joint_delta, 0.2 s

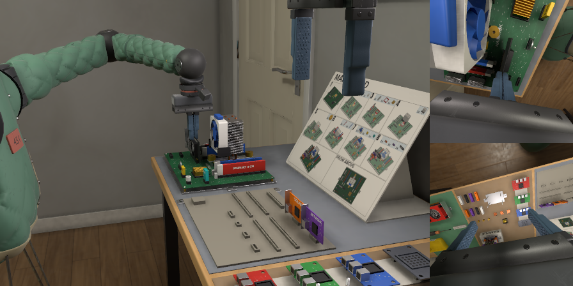R joints 0 112 19 105 -63 101 -158, 575 -591 363, 0 0 -100, 0 100 0, 110. L joints 106 57 -101 128 -83 86 -19, 596 215 87, 1 0 -100, -100 0 -1, 1. Torso joints 498. Base. Camera 324 -1054 435, 25 93 -28, 96 -26 -2

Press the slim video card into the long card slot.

R496503501498501499499500 L484500492499485489500499 T499 B500500500
